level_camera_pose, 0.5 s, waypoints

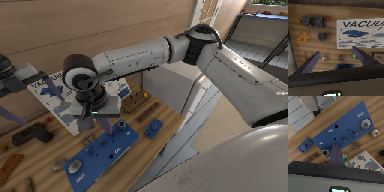R -136 380 188, -2 100 1, -100 -2 -5, 0. L -400 332 252, 0 100 0, 55 0 84, 128. Base. Camera 1311, 0 72 70, 100 0 0
R466595297498600501400498495000 L400583313500600500555500584128 B500500500

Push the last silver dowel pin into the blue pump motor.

R467596297500600500400500495000 L400583314500600500555500584128
